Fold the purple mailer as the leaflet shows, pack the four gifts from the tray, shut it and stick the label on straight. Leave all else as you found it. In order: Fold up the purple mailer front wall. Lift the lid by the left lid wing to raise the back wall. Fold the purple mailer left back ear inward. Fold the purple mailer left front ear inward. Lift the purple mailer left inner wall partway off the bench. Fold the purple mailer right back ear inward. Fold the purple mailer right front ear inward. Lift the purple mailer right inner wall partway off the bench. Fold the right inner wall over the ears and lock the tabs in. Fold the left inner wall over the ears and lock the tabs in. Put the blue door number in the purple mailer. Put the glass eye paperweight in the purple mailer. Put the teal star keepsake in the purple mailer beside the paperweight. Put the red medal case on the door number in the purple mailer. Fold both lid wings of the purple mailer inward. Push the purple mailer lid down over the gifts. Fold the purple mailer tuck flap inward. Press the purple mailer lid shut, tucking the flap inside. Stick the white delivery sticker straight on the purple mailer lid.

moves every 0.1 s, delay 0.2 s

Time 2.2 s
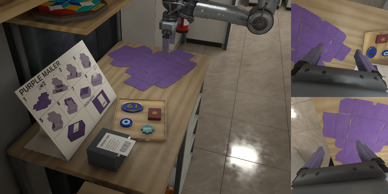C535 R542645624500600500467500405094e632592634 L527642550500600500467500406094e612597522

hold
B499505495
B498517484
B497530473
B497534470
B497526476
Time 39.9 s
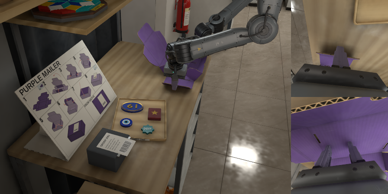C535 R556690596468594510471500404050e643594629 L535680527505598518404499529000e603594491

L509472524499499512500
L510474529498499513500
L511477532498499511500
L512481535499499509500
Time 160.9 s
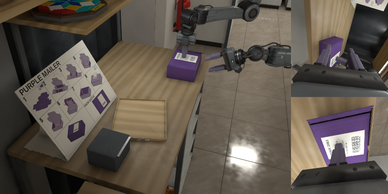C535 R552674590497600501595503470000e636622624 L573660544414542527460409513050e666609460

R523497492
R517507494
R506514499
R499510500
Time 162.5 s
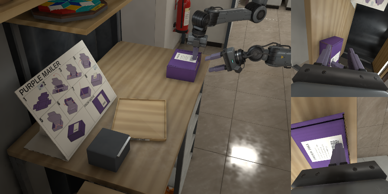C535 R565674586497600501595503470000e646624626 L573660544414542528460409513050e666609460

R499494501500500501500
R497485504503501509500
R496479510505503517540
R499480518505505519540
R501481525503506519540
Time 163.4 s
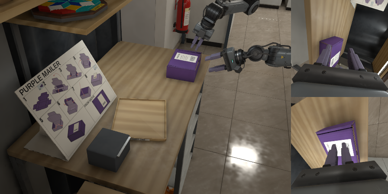C535 R565662599461591511582540459030e644618666 L573659543414542528460409513050e666609460

R504488537499508513500
R504491530499506510500
R505493526500506509500
R504496520500505506500e474464517
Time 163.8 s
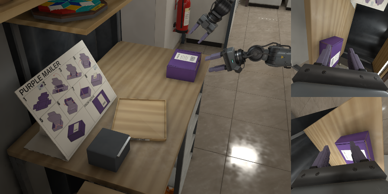C535 R567656615445582516567555450060e635601688 L573659544414542528460409513050e666609460

R502499511500503502500e492487506
R503502501e501501500
Re501503499
hold
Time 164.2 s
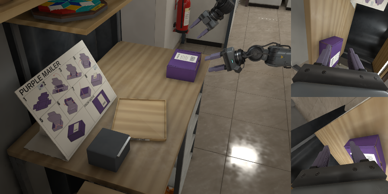C535 R568654624439577519558560445060e624585697 L573659544414542528460409513050e666609460

hold
hold
hold
hold
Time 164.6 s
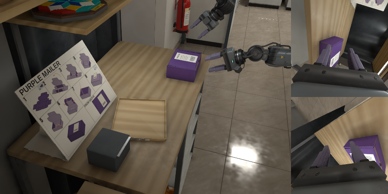C535 R569654624439577520558560445060e625586697 L573659544414542527460409513050e666609460

hold
hold
hold
hold
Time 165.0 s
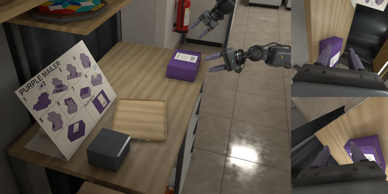C535 R569654624439577520558560445060e625586697 L573659544414542527460409513050e666609460

hold
hold
hold
hold
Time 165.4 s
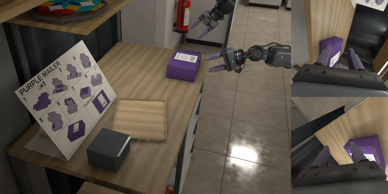C535 R569654624439577520558560445060e625586697 L573659544414542527460409513050e666609460

done
